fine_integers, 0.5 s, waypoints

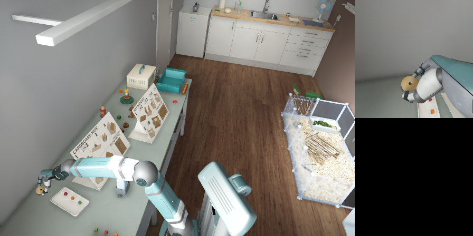R 722 -135 1037, 39 34 -86, 66 -75 0, 27, tips 16 17 124, 15 73 125, 7 45 62. Base. Camera 159 619 2074, -5 -80 -60, -100 1 8
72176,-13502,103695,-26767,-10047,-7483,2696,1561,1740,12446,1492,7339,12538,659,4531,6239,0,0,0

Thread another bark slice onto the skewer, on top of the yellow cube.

71728,-12319,104840,-26626,-10119,-7393,1173,1673,3054,12240,1634,6037,12328,661,4534,6229,-1,0,1
